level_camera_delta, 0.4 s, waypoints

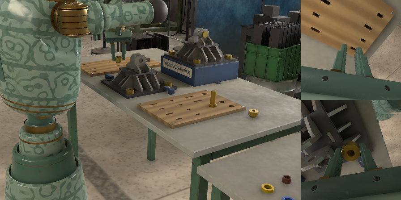R -134 417 1652, 1 100 -1, -95 1 -32, 35. L -267 391 1950, -1 100 1, -66 0 -75, 18. Base. Camera 1376, 1 35 94, 100 -2 0

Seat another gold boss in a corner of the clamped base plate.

R459539548501496501490 L500500499500500500500 B500500500
